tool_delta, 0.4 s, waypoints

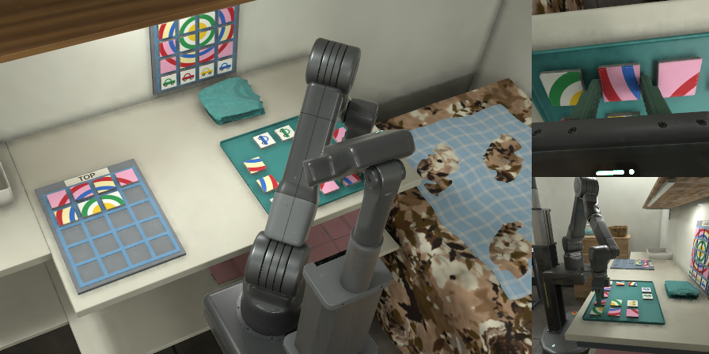R 334 1452 1355, 0 100 0, -88 0 -47, 50. Base. Camera 1473, 5 74 68, 100 -7 0

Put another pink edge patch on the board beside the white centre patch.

R499500495499500500497 B500500500
